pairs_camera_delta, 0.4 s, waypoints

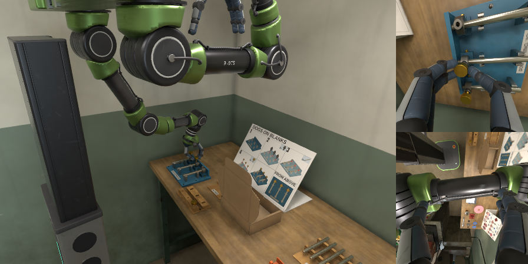R 47 -257 635, 0 92 39, 80 -24 55, 126, tips 0 -75 146, 12 74 147, -12 74 147. L -12 142 1459, 25 87 42, -94 33 -12, 17, tips 0 18 145, 12 -16 147, -12 -15 146. Base. Camera 1642, 0 -92 -39

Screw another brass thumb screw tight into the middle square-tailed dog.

R: position x=+1 y=+0 z=+0 rotation rx=+0.1 ry=+0.0 rz=+0.1 | L: position x=+2 y=+0 z=+1 rotation rx=+0.8 ry=+57.3 rz=+24.7 grip=-15 thumb thumb_x=+0 thumb_y=-15 thumb_z=-5 index index_x=+0 index_y=+11 index_z=-4 middle middle_x=+0 middle_y=+10 middle_z=-4 | base forward=+0 left=+0 turn_left=+0.0
